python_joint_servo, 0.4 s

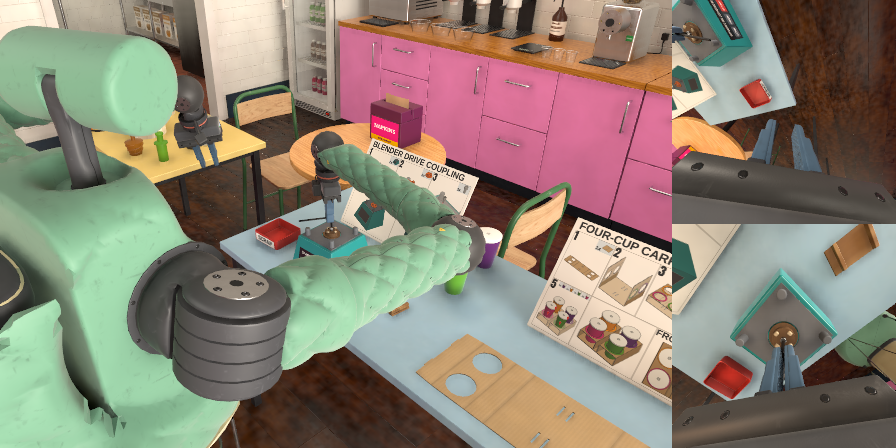R joints 76 6 -82 82 -106 94 113, 773 215 185, 0 0 -100, -62 -78 0, 4. L joints 126 85 -118 135 -100 87 -83, 568 455 361, 28 12 -95, -72 68 -13, 24. Torso joints 711. Base. Camera -211 -656 946, 65 56 -51, 65 -76 -1
right.servo_j([1.322, 0.104, -1.430, 1.434, -1.843, 1.639, 1.976])
right.gripper.move(0.004)
left.servo_j([2.197, 1.478, -2.068, 2.350, -1.742, 1.526, -1.446])
left.gripper.move(0.024)
torso.move(0.711)
base.move(0.000, 0.000, 0.000)

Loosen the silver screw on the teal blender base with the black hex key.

right.servo_j([1.290, 0.091, -1.385, 1.421, -1.881, 1.677, 2.588])
right.gripper.move(0.000)
